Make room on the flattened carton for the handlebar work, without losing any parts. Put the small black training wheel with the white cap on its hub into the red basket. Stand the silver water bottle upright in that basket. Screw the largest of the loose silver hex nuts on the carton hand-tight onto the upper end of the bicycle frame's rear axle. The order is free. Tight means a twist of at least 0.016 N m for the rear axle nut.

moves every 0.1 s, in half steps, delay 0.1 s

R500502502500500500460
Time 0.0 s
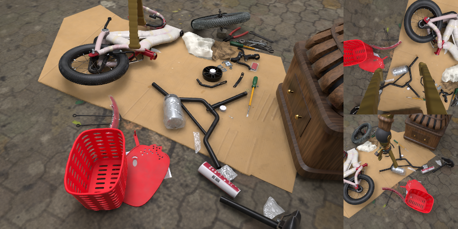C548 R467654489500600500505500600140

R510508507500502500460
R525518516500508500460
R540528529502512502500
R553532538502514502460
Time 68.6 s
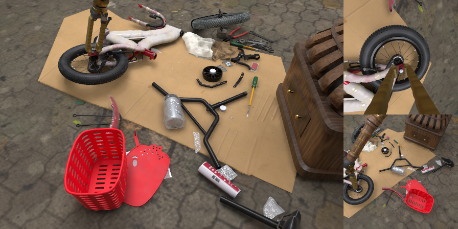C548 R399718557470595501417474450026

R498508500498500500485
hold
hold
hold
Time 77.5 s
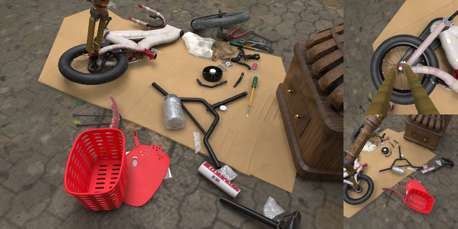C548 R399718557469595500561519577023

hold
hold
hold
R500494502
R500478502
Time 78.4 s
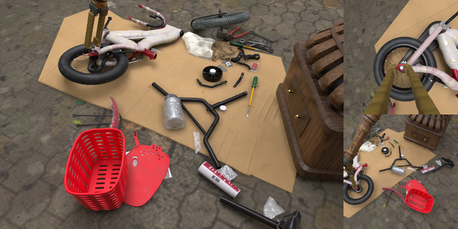C548 R399708558469595501561520577028

hold
hold
R502500500500500498540
R516490501500498494540
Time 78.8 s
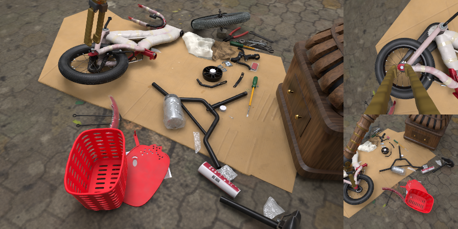C548 R399707558470595500561519577028

R532476501503496488540
R550464500503494484540
R566462497504492480540
R584460499504490478540
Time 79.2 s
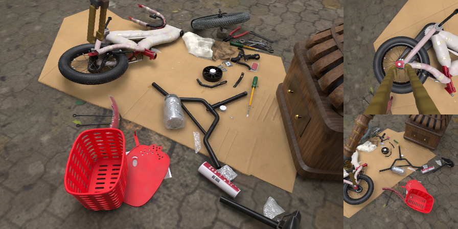C548 R407701558477597502560513579036

R598464498504488478540
R606474498502488480540
R611484497499488484540
R613492497497488486540
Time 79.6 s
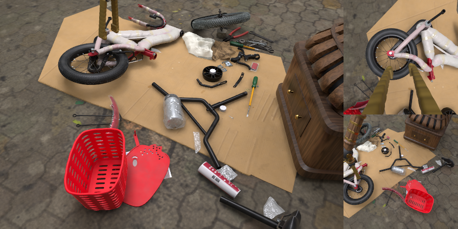C548 R428694558488599503554504584072

R613494497497488486540
R613498495497488488538
R611496497497488488500
R613500497497488488500
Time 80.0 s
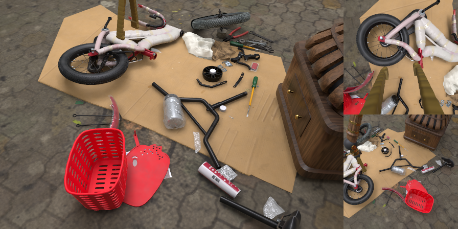C548 R452692558494600502546502589107

R611506497497490490500
R611512497497490492500
R611518497497490492500
R609524496498490494500
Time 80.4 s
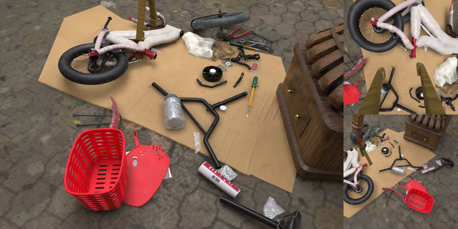C548 R475693558498600500539501592123

R609530496498490496500
R607530496498490496500
R605530496500492498500
R605532496500492498500
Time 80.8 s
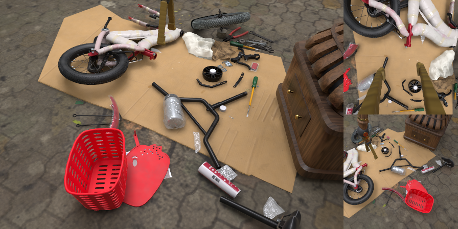C548 R498698558499600500532501595123

R606532498500492498500
R602536498498492498500
R602540498498492498500
R603544496
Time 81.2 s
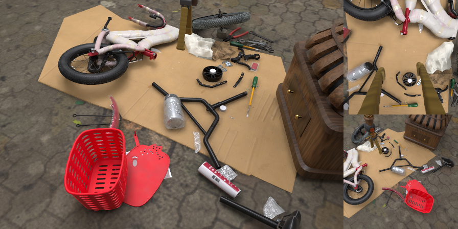C548 R520705558499600499527501596123

R601546496500496498500
R600548498500496498500
R597552496500494498500
R589560495
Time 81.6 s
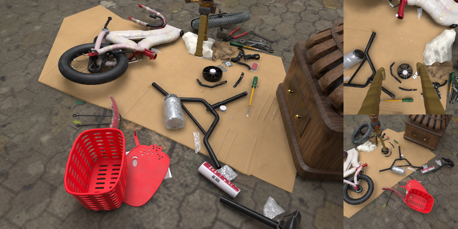C548 R542715558500600500523500597123

R577568496498496500500
R550572498
R524572500
R506562500
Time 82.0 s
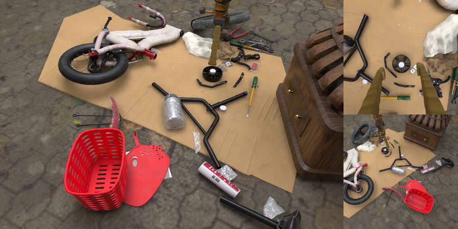C548 R555729557500600499521501598123

R502546500
R498526500
hold
hold
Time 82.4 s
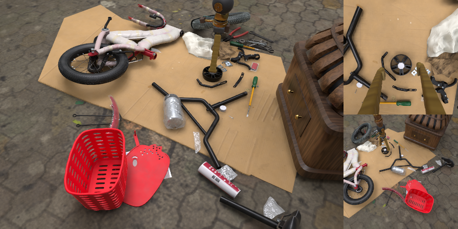C548 R555737557500600499521501598123

hold
R500522500
R502542500
R502562500
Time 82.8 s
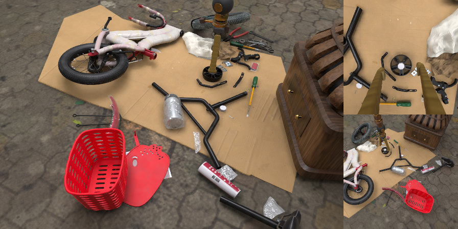C548 R556739557500600499521501598123

R500568502
R500564500
R500552500
R500538500
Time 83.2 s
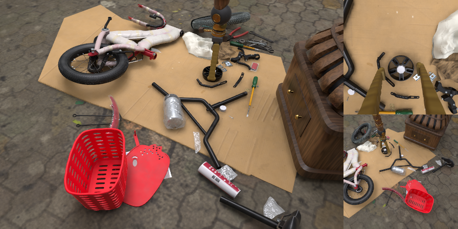C548 R556752557501600499521501598123

R500524500
hold
hold
hold
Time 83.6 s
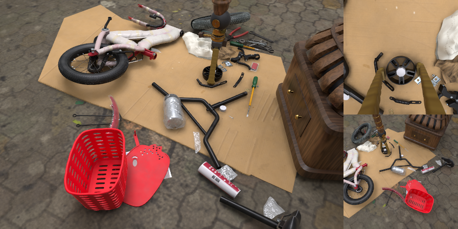C548 R556756557500600499521500598123

R500502500500500500473
hold
hold
hold
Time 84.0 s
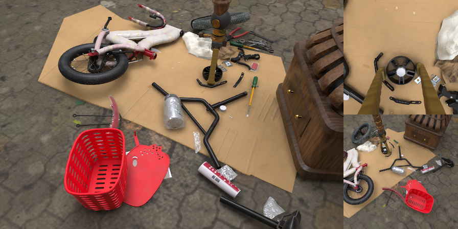C548 R556756557500600500521500598123

hold
hold
R500504500
hold
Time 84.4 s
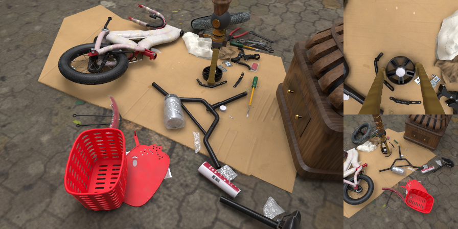C548 R556756557500600500521500598112

hold
hold
hold
hold
